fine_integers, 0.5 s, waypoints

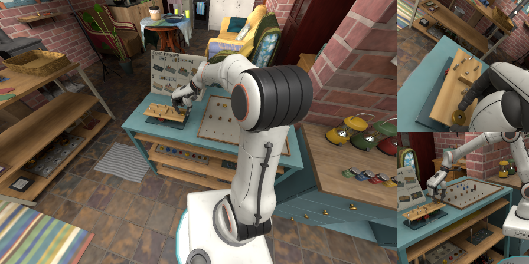R 618 183 95, 1 0 -100, 46 89 0, 16, tips 21 41 177, 22 93 179, 10 63 99, -14 59 88, -31 57 79. Base. Head -6 51. Camera 17 149 645, 62 -6 -78, -10 -100 0
61773,18306,9457,7424,30445,-8,1610,2121,4082,17656,2238,9332,17888,974,6312,9857,-1391,5929,8794,-3098,5717,7890,0,0,0,-998,8956

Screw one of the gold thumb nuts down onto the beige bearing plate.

61783,18313,9459,7429,30441,-17,73,204,5219,17578,4056,8239,17810,972,6306,9776,-1396,5931,8817,-3018,5724,7809,-1,-3,1,-1011,8954
